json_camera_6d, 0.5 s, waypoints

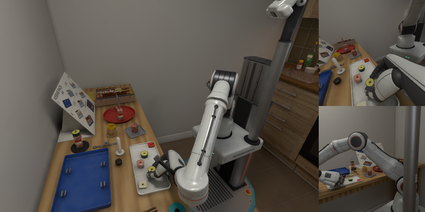R -27 275 754, -63 49 60, 41 -45 80, 15, tips 21 40 177, 21 92 178, 9 62 94, -14 58 84, -30 58 76. Base. Camera 1481, 0 -87 -48
{"arm": {"position": [-0.027, 0.275, 0.754], "rotation": [-0.657, -0.749, -0.085, 0.408, -0.448, 0.795], "gripper": 0.015, "thumb": [0.021, 0.040, 0.177], "index": [0.021, 0.092, 0.178], "middle": [0.009, 0.062, 0.094], "ring": [-0.014, 0.058, 0.084], "little": [-0.030, 0.058, 0.076]}, "base": [0.000, 0.000, 0.000]}

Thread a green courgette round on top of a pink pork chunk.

{"arm": {"position": [-0.046, 0.210, 0.765], "rotation": [-0.646, -0.761, -0.062, 0.443, -0.440, 0.781], "gripper": 0.000, "thumb": [0.022, 0.050, 0.175], "index": [0.023, 0.082, 0.175], "middle": [0.010, 0.063, 0.089], "ring": [-0.014, 0.060, 0.080], "little": [-0.030, 0.059, 0.073]}, "base": [0.000, 0.000, 0.000]}
